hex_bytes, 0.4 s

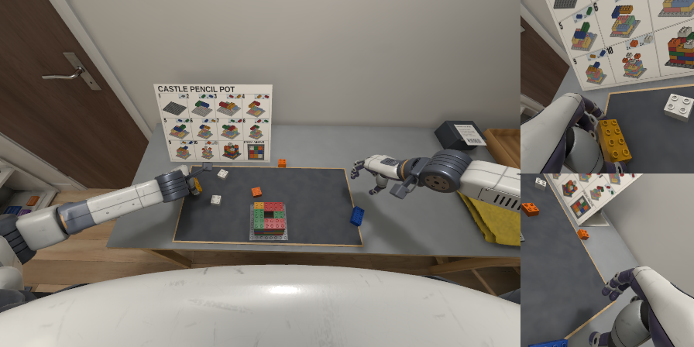R 329 555 313, 0 100 0, -51 0 86, 55, tips 14 12 125, 24 81 126, 6 82 125, -10 40 66, -22 39 59. L -248 652 361, 11 99 7, 51 0 -86, 39, tips 15 -8 124, 15 -81 125, 6 -44 64, -10 -41 57, -21 -40 52. Base. Head -1 58. Camera 697, 0 85 53, 100 0 0

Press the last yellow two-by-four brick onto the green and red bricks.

8008008008008008006DD8008008008008008008008008008008008008008008007D77F581D7FADC17F9BE18008008008008008008007F37F97F97EC7F37FB7F47F4800800800800800
